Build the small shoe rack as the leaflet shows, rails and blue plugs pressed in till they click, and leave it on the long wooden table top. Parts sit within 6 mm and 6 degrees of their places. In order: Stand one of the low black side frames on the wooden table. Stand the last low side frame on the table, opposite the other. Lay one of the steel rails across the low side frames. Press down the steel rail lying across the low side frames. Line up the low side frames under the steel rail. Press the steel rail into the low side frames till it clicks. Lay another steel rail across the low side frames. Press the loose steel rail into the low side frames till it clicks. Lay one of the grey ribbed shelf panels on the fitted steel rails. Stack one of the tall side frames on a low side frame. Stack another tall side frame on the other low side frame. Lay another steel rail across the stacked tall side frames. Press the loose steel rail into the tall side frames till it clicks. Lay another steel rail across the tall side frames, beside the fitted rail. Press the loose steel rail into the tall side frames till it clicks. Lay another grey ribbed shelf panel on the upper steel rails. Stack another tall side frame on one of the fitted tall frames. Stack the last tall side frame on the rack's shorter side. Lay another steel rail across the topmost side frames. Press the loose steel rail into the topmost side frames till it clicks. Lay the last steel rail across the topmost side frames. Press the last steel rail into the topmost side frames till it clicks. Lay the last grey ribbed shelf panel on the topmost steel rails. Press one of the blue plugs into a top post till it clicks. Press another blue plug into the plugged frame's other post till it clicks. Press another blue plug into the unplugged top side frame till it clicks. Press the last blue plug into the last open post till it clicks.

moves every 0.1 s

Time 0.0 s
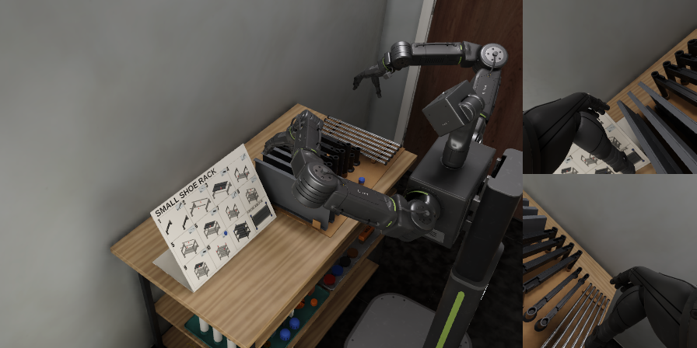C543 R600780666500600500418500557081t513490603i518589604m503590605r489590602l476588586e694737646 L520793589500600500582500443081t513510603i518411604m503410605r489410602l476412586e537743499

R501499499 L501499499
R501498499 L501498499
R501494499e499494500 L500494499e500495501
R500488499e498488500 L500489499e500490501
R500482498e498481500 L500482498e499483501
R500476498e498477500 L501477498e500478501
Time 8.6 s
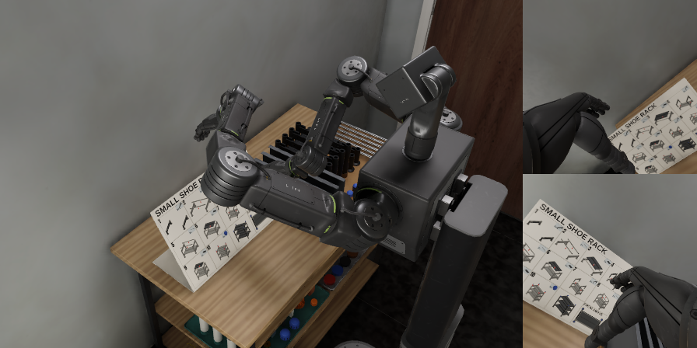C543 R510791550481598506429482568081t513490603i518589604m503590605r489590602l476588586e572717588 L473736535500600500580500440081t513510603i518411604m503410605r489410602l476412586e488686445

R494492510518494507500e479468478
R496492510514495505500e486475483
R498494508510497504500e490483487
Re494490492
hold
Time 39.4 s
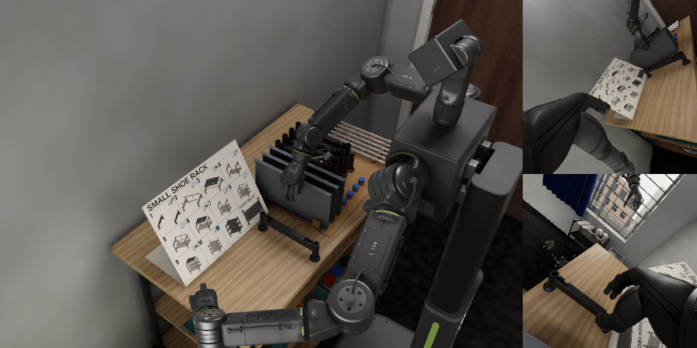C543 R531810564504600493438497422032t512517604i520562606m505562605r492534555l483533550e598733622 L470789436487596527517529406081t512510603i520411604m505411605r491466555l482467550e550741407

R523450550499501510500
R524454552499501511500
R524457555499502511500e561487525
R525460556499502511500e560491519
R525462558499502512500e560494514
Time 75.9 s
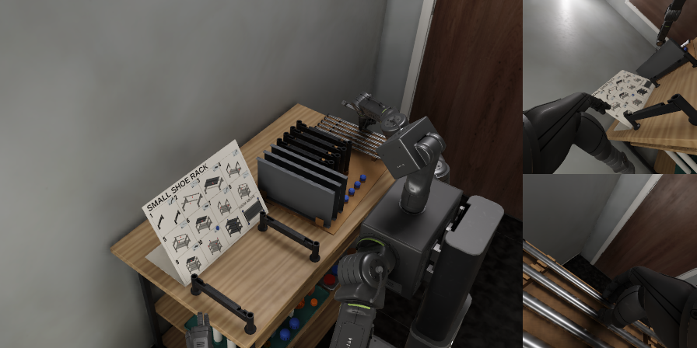C543 R609848702491600500562505578016t512525605i520554605m505553604r492534555l482533550e619785613 L466822440489579560510561422081t512510603i520411604m505411605r491466555l482467550e543799385

R500498499t501500500
R500490499e512483505
R500483499m500503503
R501481499
Rm501499498
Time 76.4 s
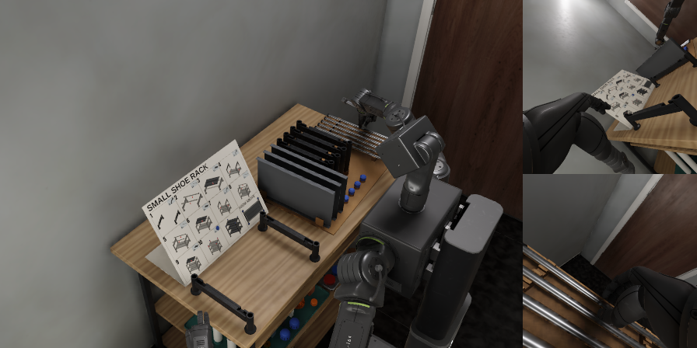C543 R609844702491600499562506578017t513525605i520554605m505556608r492534555l482533550e623779614 L466822440489579560510561421081t512510603i520411604m505411605r491466555l482467550e543799385

Rm501498497
R501498498t499500500
hold
hold
hold
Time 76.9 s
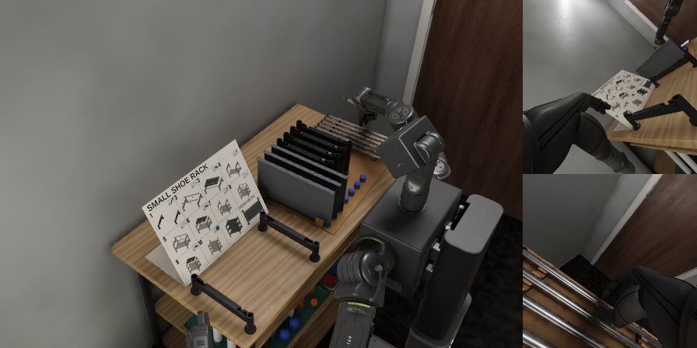C543 R609842702491600499562506578016t512525605i520554605m506554605r492534555l482533550e625778614 L466822440489579560510561421081t512510603i520411604m505411605r491466555l482467550e543799385

R501505499
R501511500
R501515500
R500515500
R500513499
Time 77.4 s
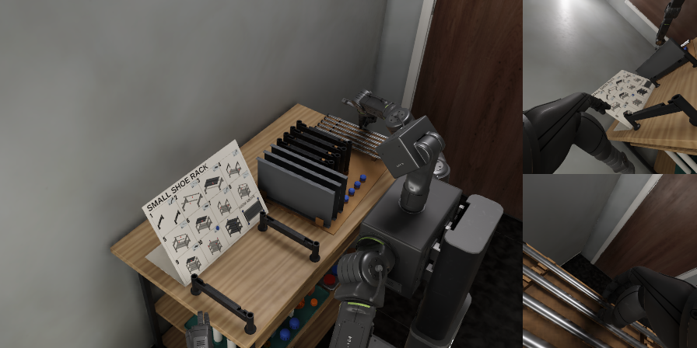C543 R609846702490600499562507578016t512525605i520554605m506554605r492534555l482533550e622781614 L466822440489579560510561421081t512510603i520411604m505411605r491466555l482467550e543799385

R501511498
R501510498
R501511499m499501501
R500511499
R500510499499500500500
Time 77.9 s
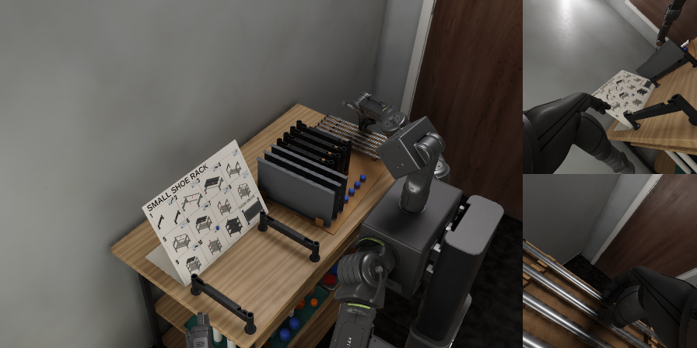C543 R609848702491600500562506578016t512525604i520554605m506554603r492534555l482533550e619784613 L466822440489579560510561422081t512510603i520411604m505411605r491466555l482467550e543799385

Rt501500500m499501503
hold
Rm499501504
Rt502499500
hold
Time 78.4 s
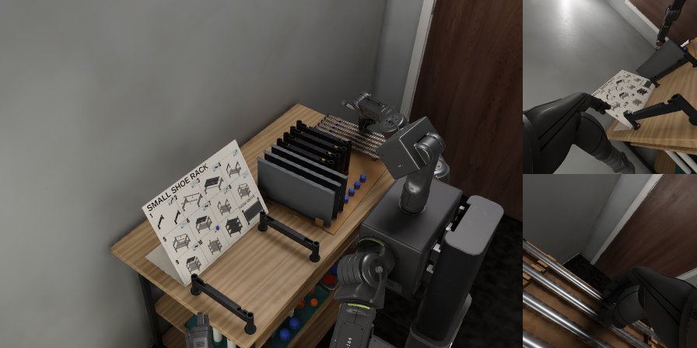C543 R609848702491600500562505579016t512525604i520554605m505553603r492534555l482533550e618785613 L465822440489579560510561422081t512510603i520411604m505411605r491466555l482467550e543799385

Rm499502504
R500506498m499503505
R500498498
R501489498
R501483499t499501500m500503503
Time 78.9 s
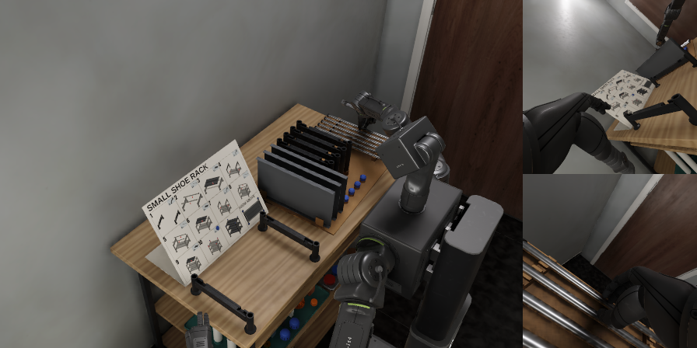C543 R609847702492600500562506579017t514524604i520554605m505554607r492534555l482533550e621782614 L465822440489579560510561422081t512510603i520411604m505411605r491466555l482467550e543799385

R502481499
R501485498m501499498
Rm501498497
hold
hold
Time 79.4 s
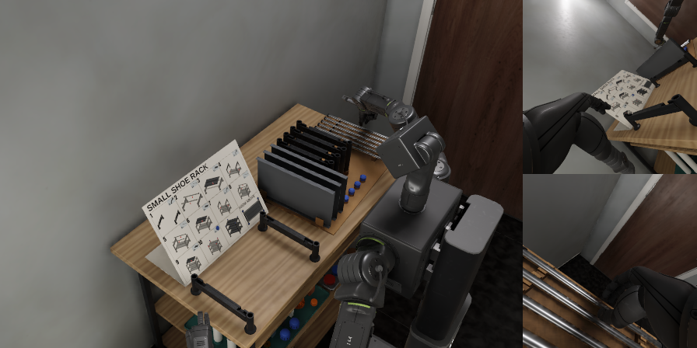C543 R609842702491600499562506578016t513525604i520554605m506554606r492534555l482533550e625778614 L466822440489579560510561421081t512510603i520411604m505411605r491466555l482467550e543799385

hold
R501507500
R501513499
R501517499
R501515499
